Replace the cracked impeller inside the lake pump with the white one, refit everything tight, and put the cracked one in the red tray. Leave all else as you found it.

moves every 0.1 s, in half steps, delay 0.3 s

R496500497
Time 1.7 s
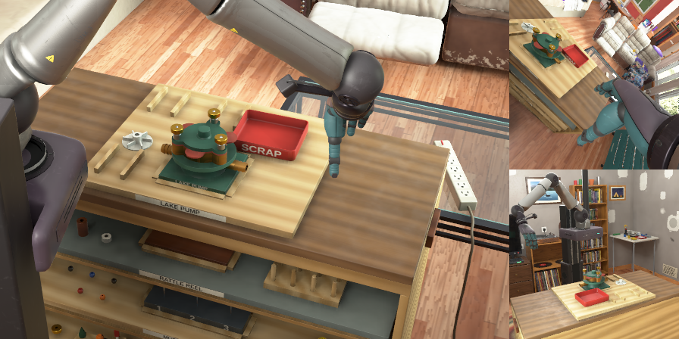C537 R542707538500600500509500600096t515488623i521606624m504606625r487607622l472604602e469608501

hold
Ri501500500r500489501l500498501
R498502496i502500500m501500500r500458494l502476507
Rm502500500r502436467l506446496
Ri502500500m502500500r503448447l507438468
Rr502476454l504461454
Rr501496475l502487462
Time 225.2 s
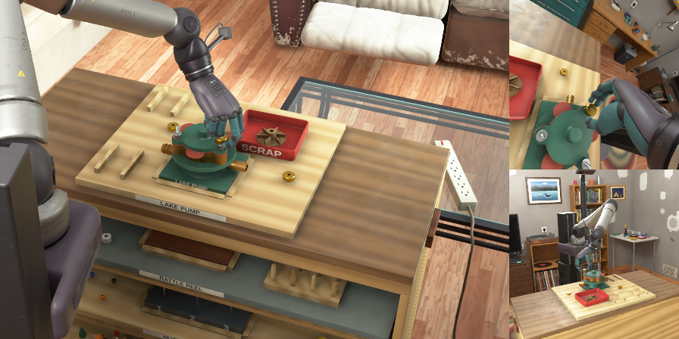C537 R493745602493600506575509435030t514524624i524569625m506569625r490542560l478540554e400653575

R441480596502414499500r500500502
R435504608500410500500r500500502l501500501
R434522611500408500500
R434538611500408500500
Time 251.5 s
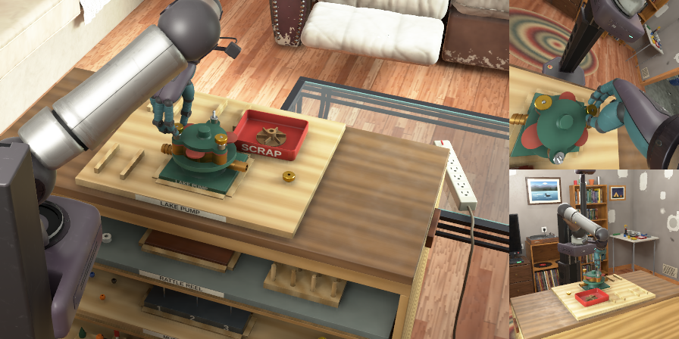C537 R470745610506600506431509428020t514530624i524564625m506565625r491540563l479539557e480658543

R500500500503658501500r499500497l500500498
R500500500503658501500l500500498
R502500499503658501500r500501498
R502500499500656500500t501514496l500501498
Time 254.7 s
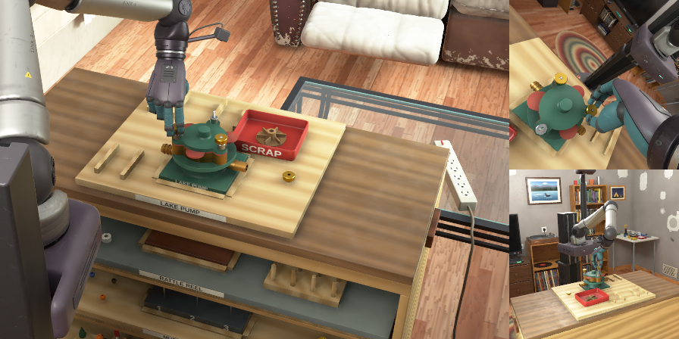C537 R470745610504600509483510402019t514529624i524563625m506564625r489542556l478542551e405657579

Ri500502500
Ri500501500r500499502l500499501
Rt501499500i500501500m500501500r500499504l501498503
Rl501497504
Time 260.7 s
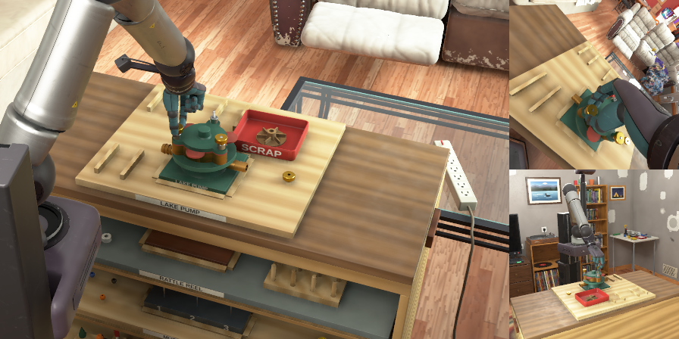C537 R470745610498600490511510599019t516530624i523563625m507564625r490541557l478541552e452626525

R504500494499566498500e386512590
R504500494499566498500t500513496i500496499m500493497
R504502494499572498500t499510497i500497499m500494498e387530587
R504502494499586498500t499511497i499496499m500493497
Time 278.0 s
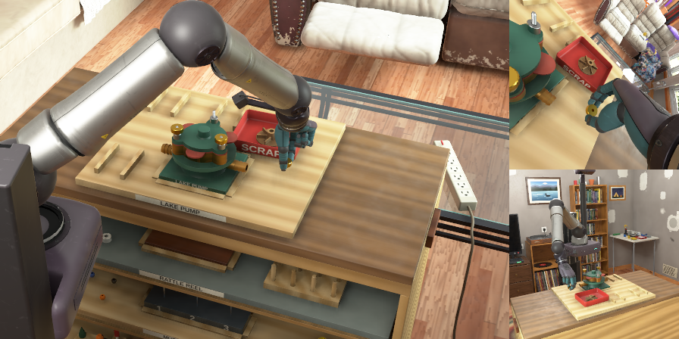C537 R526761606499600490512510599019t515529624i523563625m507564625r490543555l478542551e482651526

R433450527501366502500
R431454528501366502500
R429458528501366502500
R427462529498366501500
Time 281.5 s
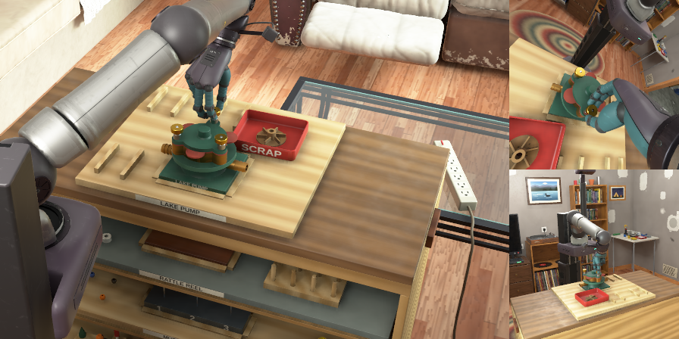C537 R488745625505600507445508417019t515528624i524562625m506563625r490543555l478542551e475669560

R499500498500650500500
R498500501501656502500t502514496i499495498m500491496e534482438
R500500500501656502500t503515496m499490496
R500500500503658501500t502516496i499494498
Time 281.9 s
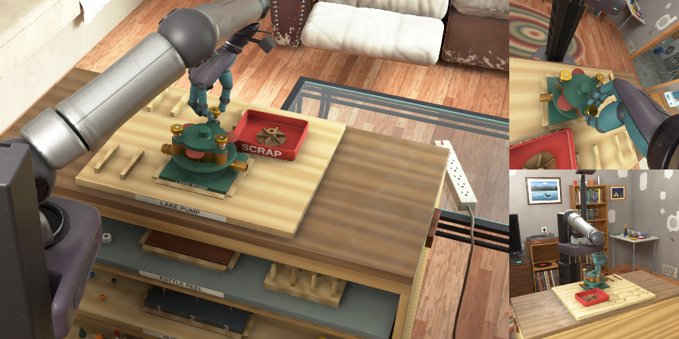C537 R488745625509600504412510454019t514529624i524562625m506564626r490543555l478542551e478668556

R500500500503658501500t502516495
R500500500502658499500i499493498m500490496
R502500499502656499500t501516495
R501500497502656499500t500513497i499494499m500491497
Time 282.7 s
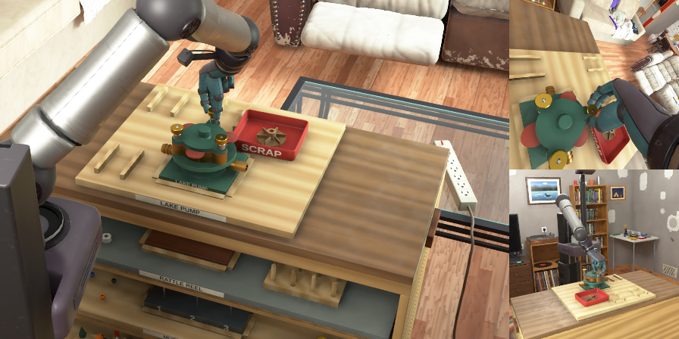C537 R488745626503599490471510595019t516529624i524561625m506563625r490543555l478542551e473643532

R501500493501606497500i499494498e352492611
R501500493499604498500i499493498e355512612
R501502493499604498500
R501502493499610498500
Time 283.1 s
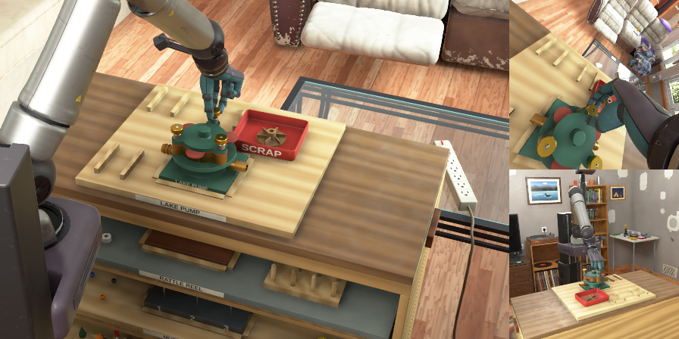C537 R488745626495600491541510591019t515529624i523562625m506563625r490543555l478542551e452632540

R501500493496618497500
R501500493496630497500
R499500494496642497500
R498500492496650497500e432626614
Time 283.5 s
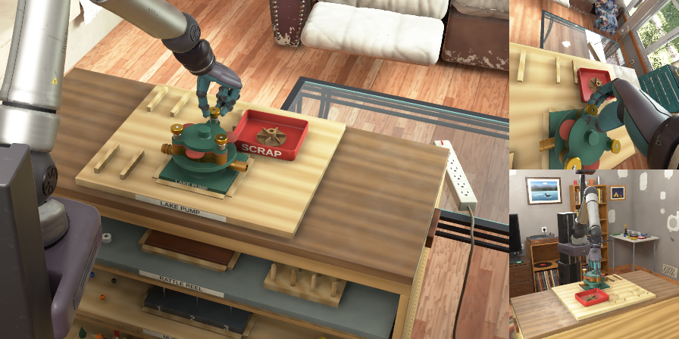C537 R488745626491599496585510552019t516529624i524562625m506564625r490543555l478542551e428632554

R496500493496654497500
R496500493497654499500
R496500493497654499500
R496500493498654501500t499516495
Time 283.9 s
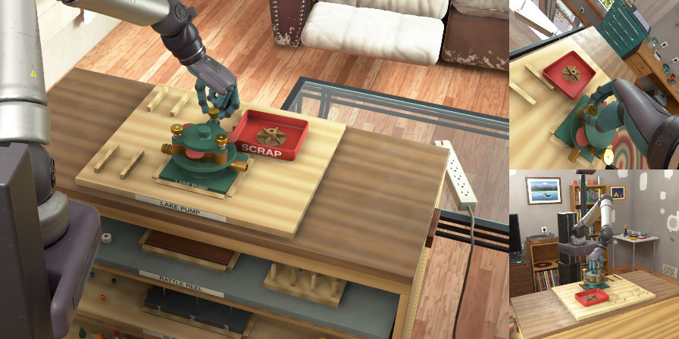C537 R489745626491599503596510475019t516529624i524562625m506563625r490543555l478542551e408645570

R495500494498656501500
R494500492499656503500
R494500492499654503500m500491497
R494498492499628503500t500507498i499497499m500495499
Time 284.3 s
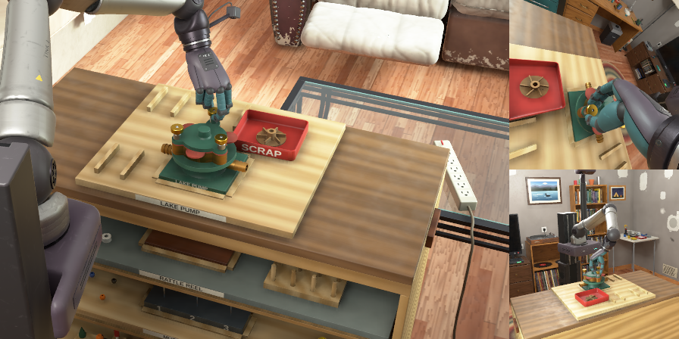C537 R489745626497600509543509410019t515529624i524562625m506564625r490543555l478542551e411661582

R495498494499588503500t500499500i500501500m500501500
R495498494498548501500t500498500i500503500m500502500
Rt500497500i500505500m500505500
R497500495t500497500i500504500
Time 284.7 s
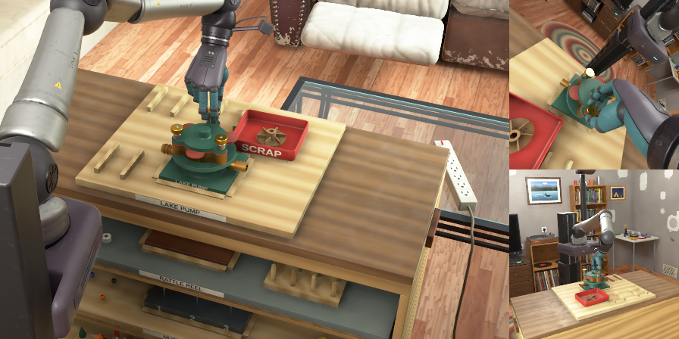C537 R488745625504600508464509407020t515528624i524562625m506564625r490543555l478542551e428670586

hold
hold
Ri500502500r500499502l500499501
Rr500498506l501498505
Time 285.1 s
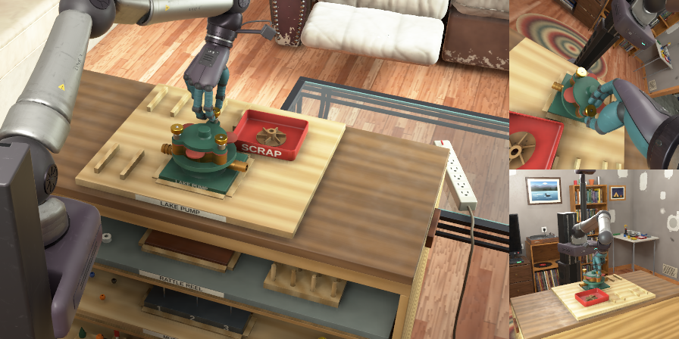C537 R488745625504600507451508413028t515524624i524567625m506568625r490543555l478542551e432671585

Ri500502500r500498505l500498504
Rr500498507l501498506
R500502496
Rm500501500r500499505l501500504
Rr500500502l500500502
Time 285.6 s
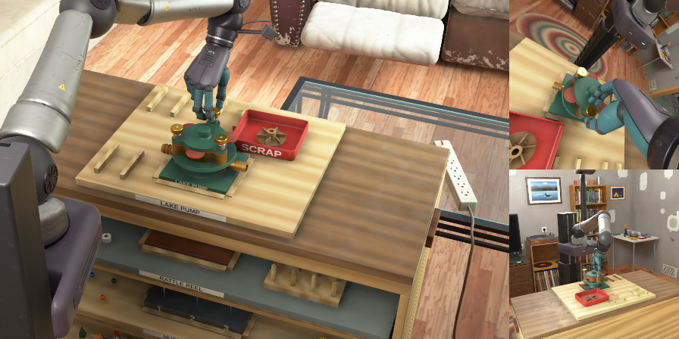C537 R488745625504600507451508413030t515524624i524569625m506569625r490541560l478540554e433671585

hold
Rt500501500
Rr500500501
R498500496502490499500
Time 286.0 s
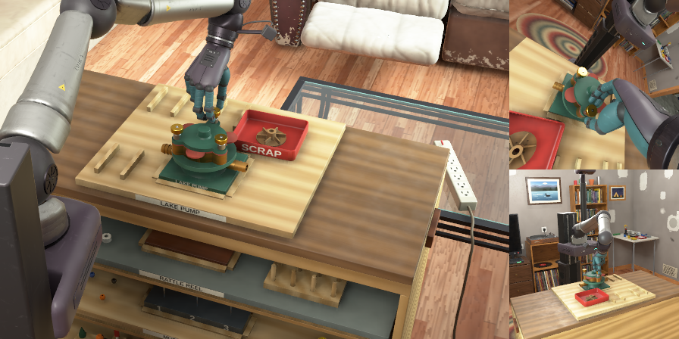C537 R488745625504600507451508413031t515524624i524569625m506570625r490540566l478539559e433671585

R500500496502446499500
R500500496502400499500
R500500496500364500500
R501498497500348500500
R501498497499344498500
R501498497499342498500e416454475
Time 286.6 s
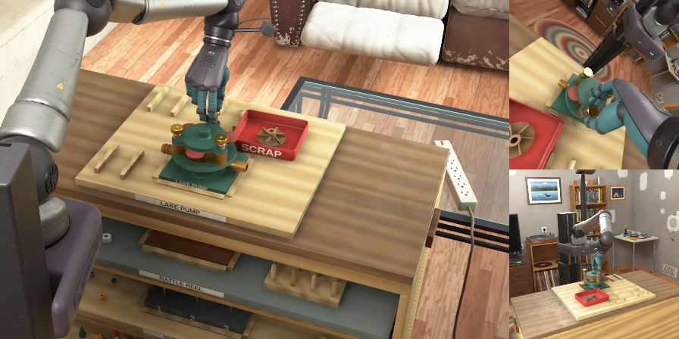C537 R489745625503600509473509404030t515525624i524569625m506570625r490540566l478539559e428670585

R501498497499342498500
R502498499499340498500
R502498499499342498500
R502498499501342497500
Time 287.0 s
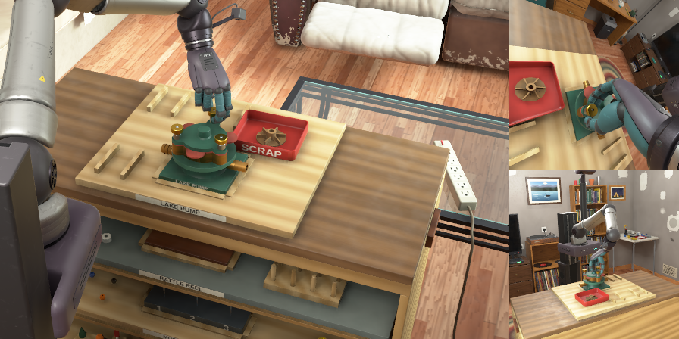C537 R488745626494599508554510417030t515525624i524569625m506570625r490540566l478539559e412660581

R499498498502348499500
R499500498502356499500
R499498498504370498500
R501496497504382498500
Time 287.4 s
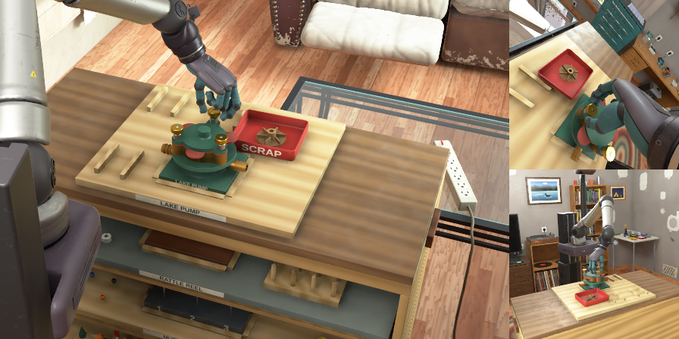C537 R488745626490599500599510490030t515525624i524569625m506570625r490540566l478539559e408645570

R502494499504392498500e655486430
R502494499504396500500e651504436
R502494499503396501500
R501496497504396503500
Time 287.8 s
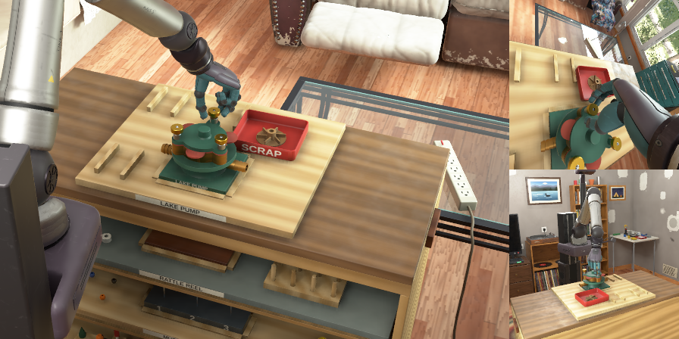C537 R488745626492599493578511561030t515525624i524569625m506570625r490540566l478539559e428632555

R501496497504384503500e655562448
R500494496504368503500
R500494496504352503500
R502494495504346503500
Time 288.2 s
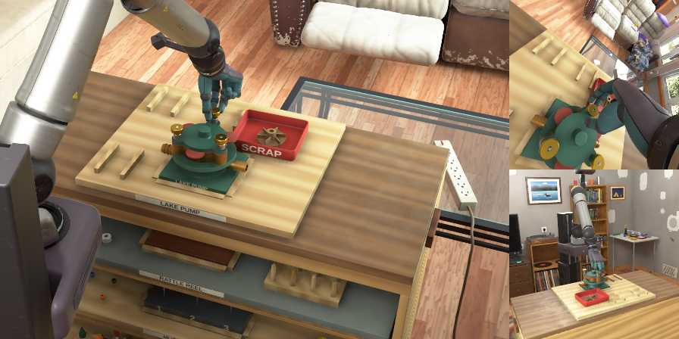C537 R488745626498599489531511594030t515525624i524569625m506570625r490540566l478539559e451632541

R502496495504344504500
R501498493502344504500
R500500491500342504500
R499500489499342503500
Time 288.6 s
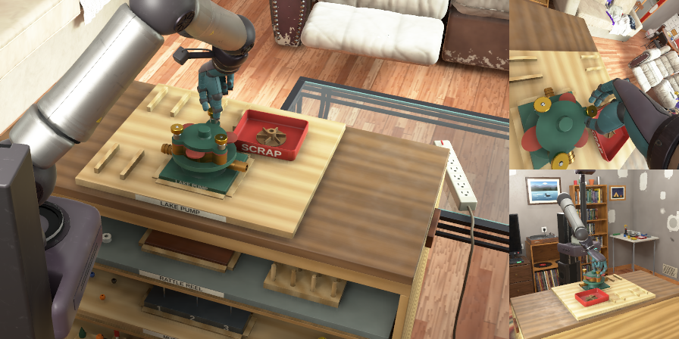C537 R488745626505599490456511589030t515524624i524569625m506570625r490540566l478539559e473643533

R499500489499342503500
R499500489498344501500t500503500i500498500m500497500
R496500488498344501500t500505500i500495500m500495500
R497500490498344501500t500505500m500495500
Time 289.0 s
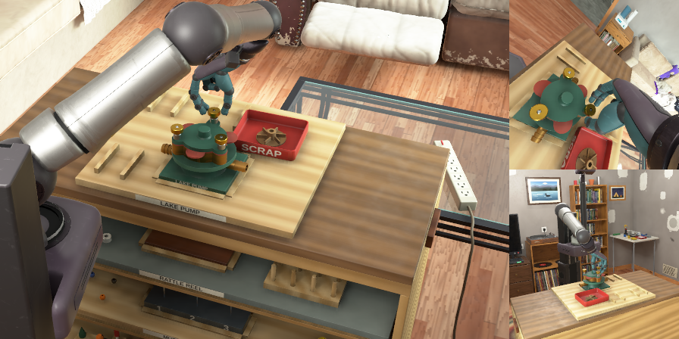C537 R488744626510600498403510522030t515524624i524569625m506570625r490540566l478539559e482660542

R496498491496378502500t500504500i500495500m500498500
Rt500504499i499499500m500498499r500500499
R497498495497504499500t501510497i499496499m500496498r500500497l501501498
R497500495499572498500t501517495i499493498m500493497
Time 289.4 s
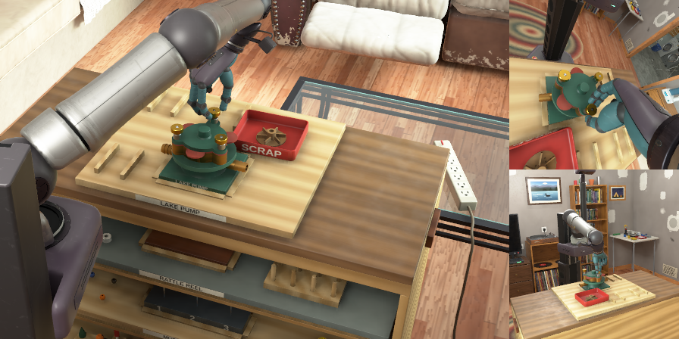C537 R488744626507599507422510439023t515528625i524566625m506566626r490540566l478539559e478668556

R498500496500622500500r500500497l501501497
R498500496500646500500t502517495i499491497m499492497r500500497
R497500499501654502500m499492498r500500497l500500498
R497500499501656502500t504516495r500500497l500500498
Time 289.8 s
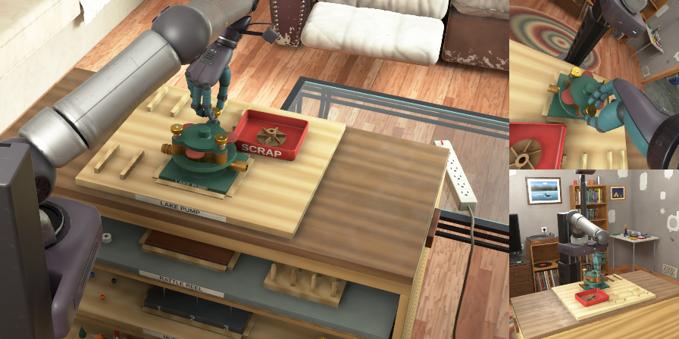C537 R488744626506600506433509427020t515530624i524565625m506565625r490540564l479540558e476669559

R497498499503658501500r500500497l500500498
R498498501503658501500e494438434
R498500501503658501500r500501497l500501498
R500500500503658501500
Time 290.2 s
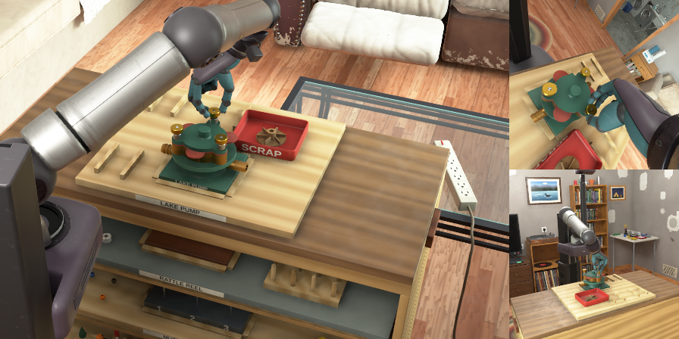C537 R488744626510600499400510500019t514530624i524564625m506564625r490540561l479540555e481663547

R499500498503656501500
R499500498502654499500t502517495m500495498r500501499l500501498
R499502498502644499500
R500502496502628499500
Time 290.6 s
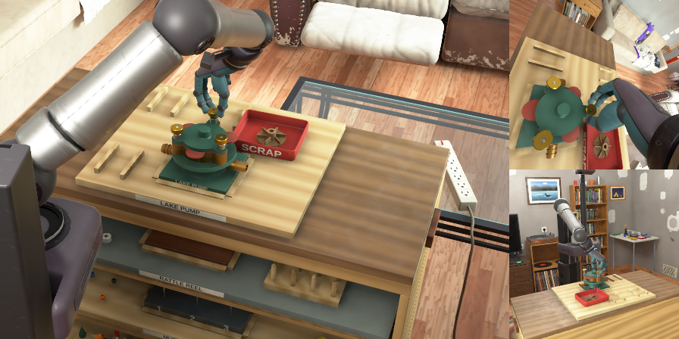C537 R488744626506600492437510577019t515530624i524564625m506563625r490541558l478541553e478648533

R500500496502614499500i498493498r499501499
R500500496502606499500e354486610
R500500496499604498500e355504612
R500500496499604498500
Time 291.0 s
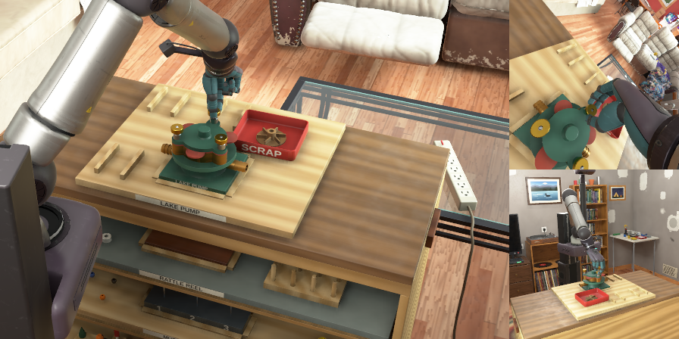C537 R488745626498599490514510598019t514529624i524564625m506563625r490542557l478542551e459634536

R500502496499608498500
R500502496498616496500e345570624
R500500496498626496500
R500500496496638497500
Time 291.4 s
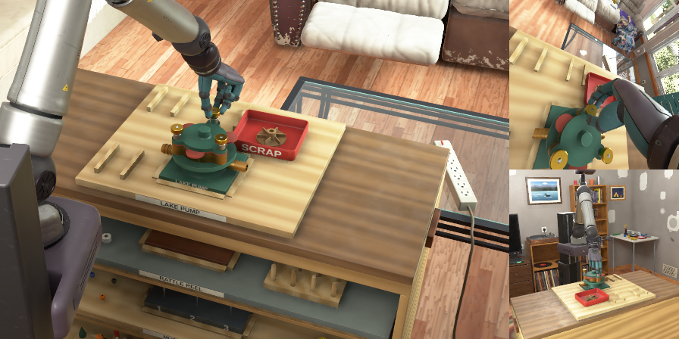C537 R488744626492599493567510573019t514530624i524564625m506563625r490542556l478542551e436630549

R500500496496648497500
R500500496496654497500
R499500494496656497500
R497500495496656500500
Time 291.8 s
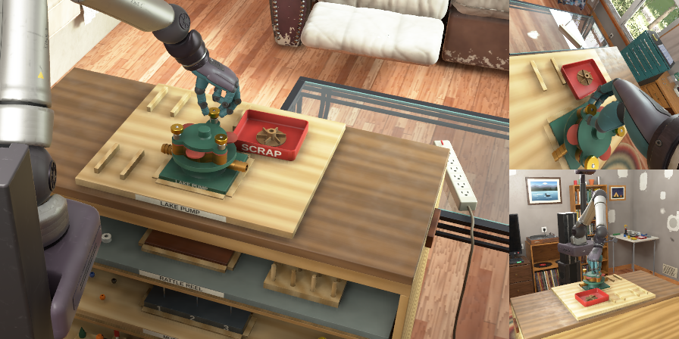C537 R488744626489599500598510514019t514530624i524564625m506563625r490542556l478542551e413639565

R497502495496656500500
R497502495496654502500
R496502493496654502500
R496502493496654502500
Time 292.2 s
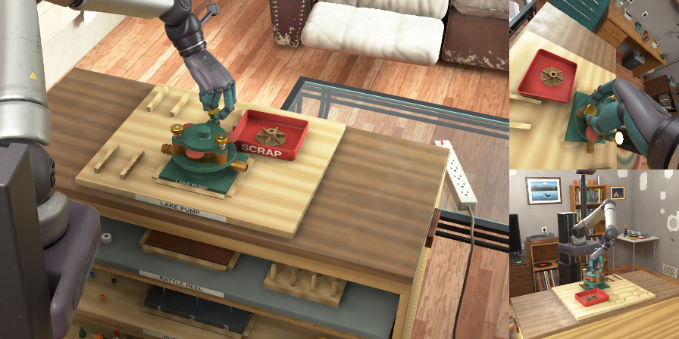C537 R488744626493599508574510434019t514530624i523564625m506563625r490542556l478542551e408656578

R496502493497640504500t503510498i499495499m500496499
R496500493497602504500t500502500i500499500m500499500
R496500493497560504500t500498500i500502500m500502500
Rt500496500i500504500m500504500
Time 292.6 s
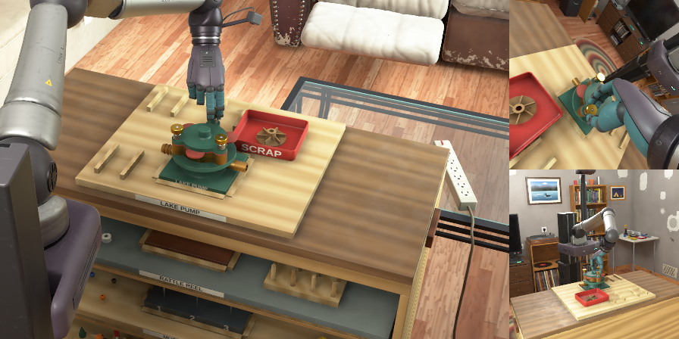C537 R488744626502599510496510401019t513531624i523565625m506564625r490542556l478542551e423668585

hold
Rt501498500i500501500m500503500
Rt501498500
Ri500500499r500498503l500499501
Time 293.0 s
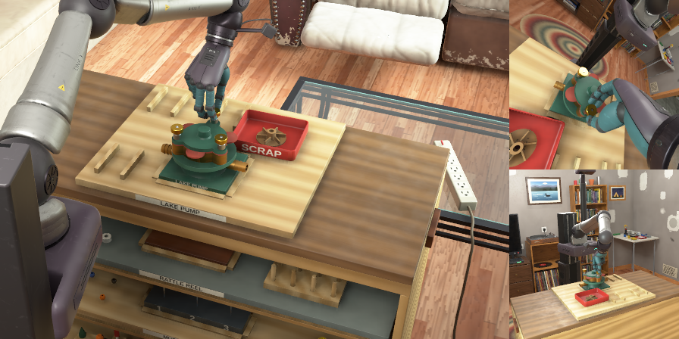C537 R488744626505600507452509413024t512528624i524567625m506566625r490542556l478542551e433671585

R497500495502498499500t501498500i500501500r500498506l501498505
R497502495502462499500t501499500m501500500r500499505l500498504
R500502496502414499500r500500503l501498506
R500502496502372499500t501500500r500500502
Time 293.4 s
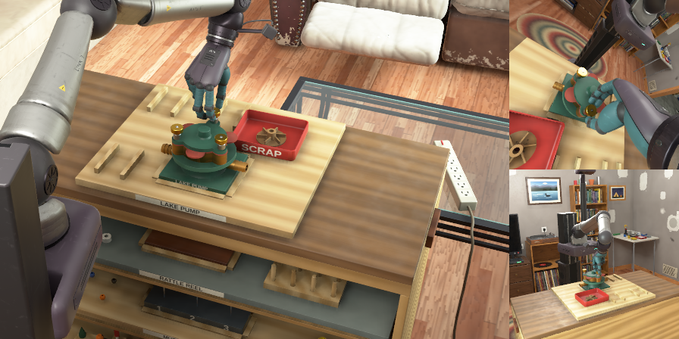C537 R488744626504600507452508413029t514525624i524568625m506569625r490541558l478541551e433672585

R501500497500352500500r500500502l501500504
R501498497499344498500r500500502l500500502
R501498497499342498500r500500502
R501498497499340498500r500500502
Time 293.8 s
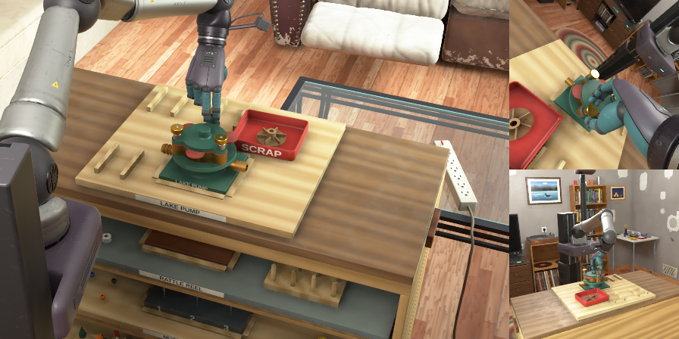C537 R488745626500600510496510401030t514524624i524569625m507569625r490540563l479539558e426669585

R501498497499340498500r500500502
R501498497499342498500
R500500500501342497500
R500500500501348497500
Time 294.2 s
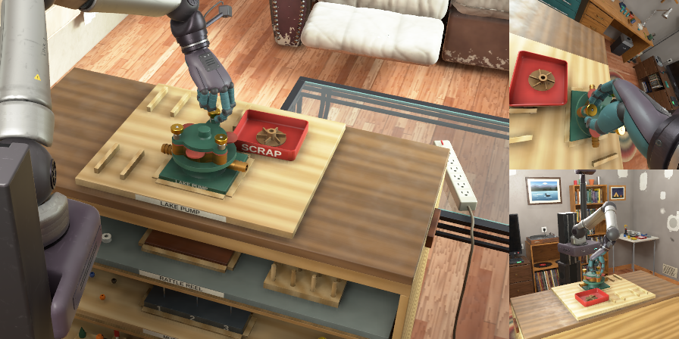C537 R488745626492599507574510434030t515524624i524569625m507569625r490540565l478539559e410657580

R499500498502354499500
R499500498502364499500
R501498497504378498500
R502496499504388498500e655480430
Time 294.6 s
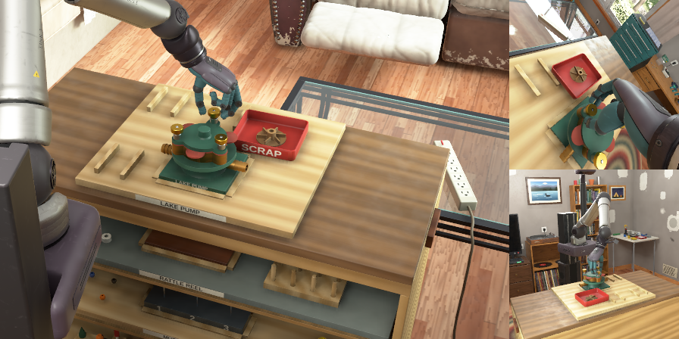C537 R488745626490599498598510515030t515524624i524569625m507569625r490540566l478539559e411642567

R502494499504396500500e650500434
R501494497503396501500e649518440
R501496497504396503500
R501496497504388503500
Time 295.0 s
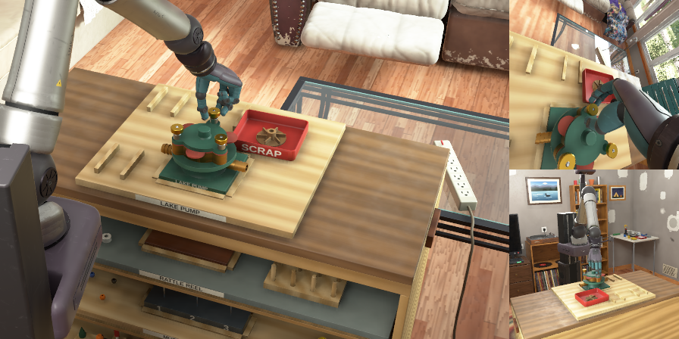C537 R488745626494599491566510574030t515524624i524569625m507569625r490540566l478539559e432631552

R501496497504374503500
R501494497504358503500e649600475
R502494495504348503500
R502496495504344504500
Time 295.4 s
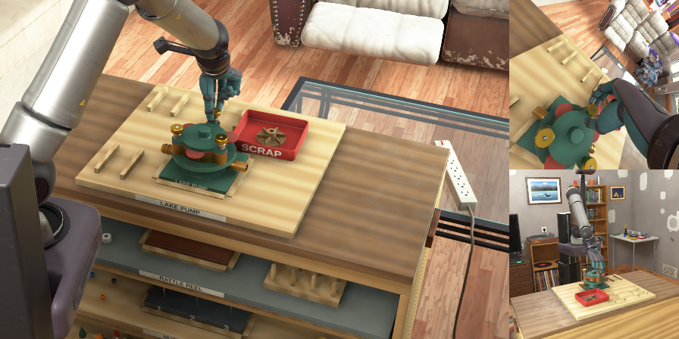C537 R488745626500599489512511599030t515524624i524569625m507569625r490540566l478539559e455633539

R501498493502342504500
R500500491502342504500
R499500489499344503500
R499502489499344503500
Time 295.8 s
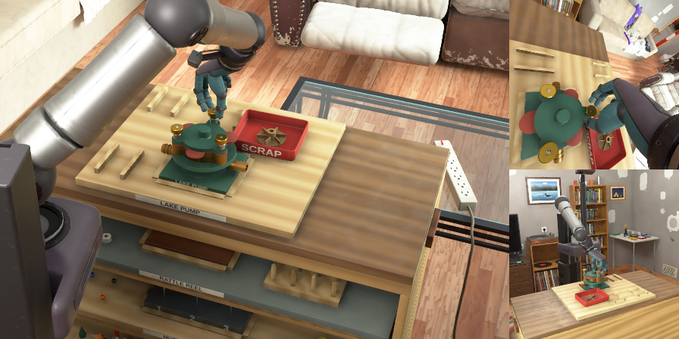C537 R488744626507599493434510574030t515524624i524569625m507569625r490540566l478539559e476646533

R499500489498344501500
R496500488498342501500t500505500i500495500m500495500
R496500488498342501500
R496500491496366502500i500495500m500495500
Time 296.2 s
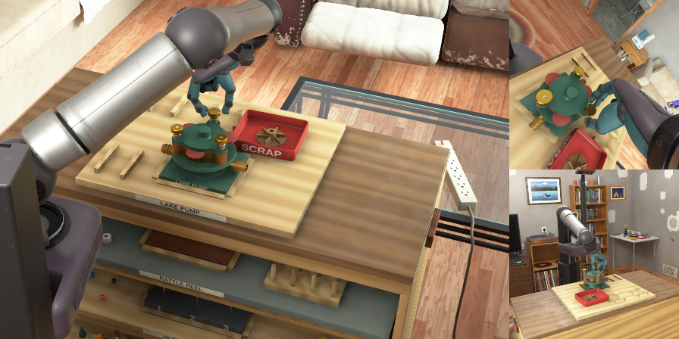C537 R488744626510600501401510496030t515524624i524569625m507569625r490540566l478539559e482662544

R498500492496412500500t500501500i500499500m500499500
R497498495497480499500t500507498i500498499m500497498r500500499l501500499
R496500496497554499500t500514496i499495498m499495497r500500497l501500497
R496500496500610500500t500515495
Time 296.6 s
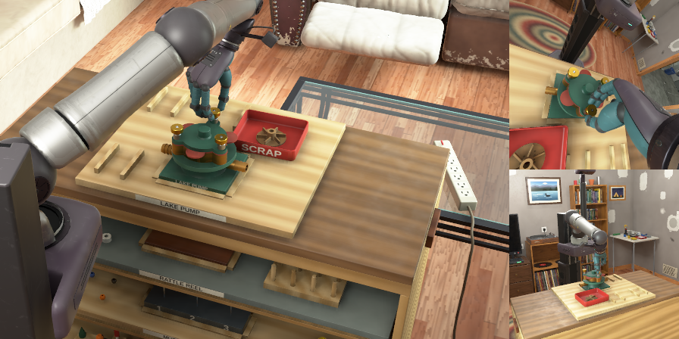C537 R488745625505600508436509424022t516527625i524564625m507565626r490540566l478539559e477668558

R496500497500640500500t500511497i499497499m500496499r500500497
R496498497501652502500t500513496i499496499m500494498r500500497l501501497
R496498500501654502500t501514496i499495499m500493498
R496498500501656502500t501515496i499494499m500492498r500500497
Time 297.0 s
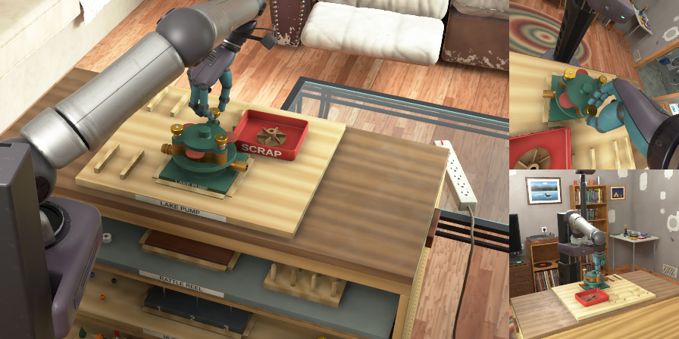C537 R488745625508600505418509444020t515530624i523563624m506565624r490540563l479539557e477669557

R496498502503656501500r500501497l500500498
R498500501503656501500l500500498
R500500500502656499500t501516495r500501497
R500500500502656499500
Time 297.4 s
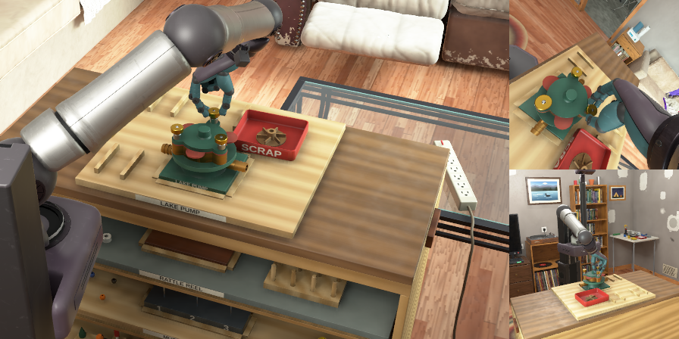C537 R488745625509600497404510526019t515530624i523563625m507564625r490540560l479540554e482660544

R502500499502656499500r500501498l500501499
R501502497502648499500
R503502496502632499500
R502502495502618499500r499501499l500501499
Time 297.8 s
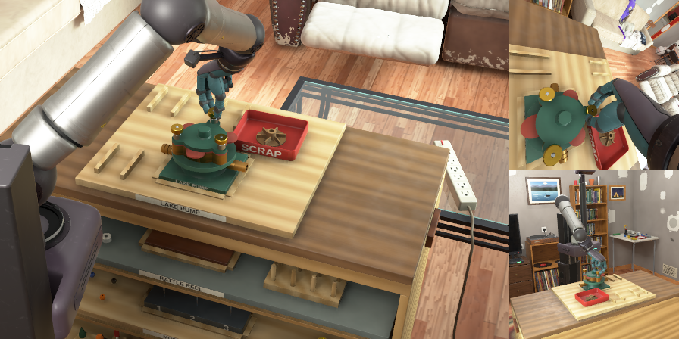C537 R488745626504599490459510591019t515529624i523562625m507564625r490541557l479540552e475645533

R502502495501608497500e357484607
R502502495501604497500e354500610
R502502495499602498500e354520615
R502502495499606498500
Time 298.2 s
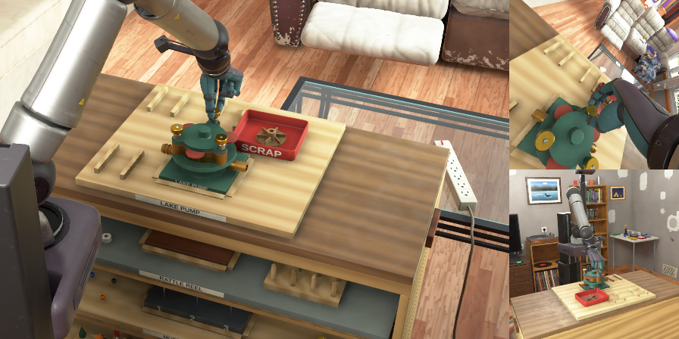C537 R488745626496600491532510594019t514530624i523562625m507564625r490542556l478541551e455632539

R501502493496614497500e343564625
R501502493496624497500
R501502493496636497500
R501502493496646497500
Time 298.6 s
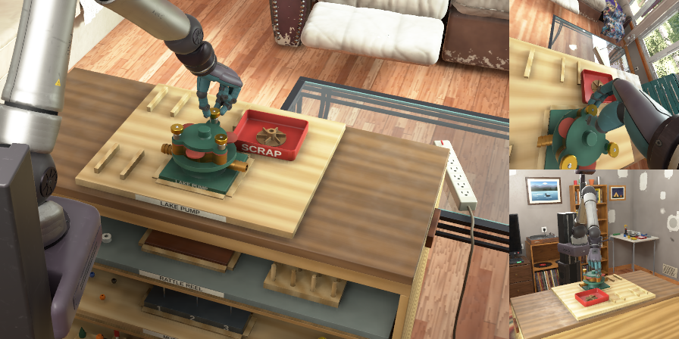C537 R488745626491600496579510560019t515530624i523563625m507565625r489542556l478542551e432631552

R500502491495652498500
R498502492495654498500
R498502492496654500500
R496502491496656500500
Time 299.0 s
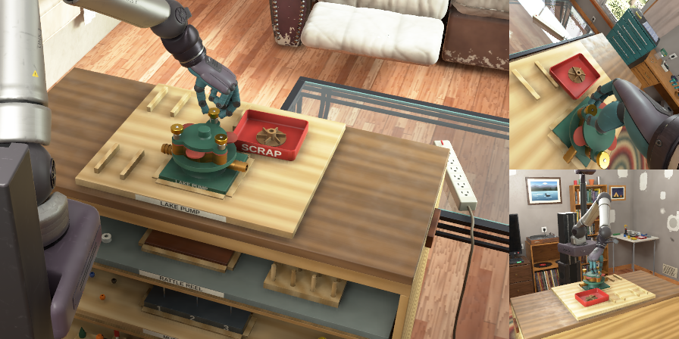C537 R488745626490599503599510488019t515530624i523563625m507564625r489542556l478542551e410642568

R496502491496656502500
R494502492496654502500
R494502492497654504500
R494502492497648504500t501512497i500496499m499494498
